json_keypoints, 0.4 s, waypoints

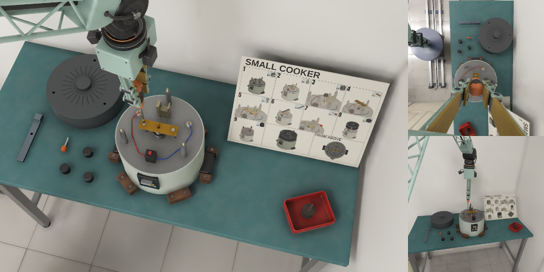R 727 -376 1121, 1 2 -100, 99 -15 1, 32. Base. Camera 168 -679 2141, 43 10 -90, 24 -97 0
{"arm": {"points": [725.3, -377.8, 1241.4, 701.6, -371.8, 1121.1, 752.5, -379.8, 1121.7]}, "base": [0.0, 0.0, 0.000]}

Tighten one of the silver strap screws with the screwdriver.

{"arm": {"points": [724.0, -377.2, 1233.6, 716.4, -371.8, 1113.5, 735.4, -379.3, 1113.7]}}
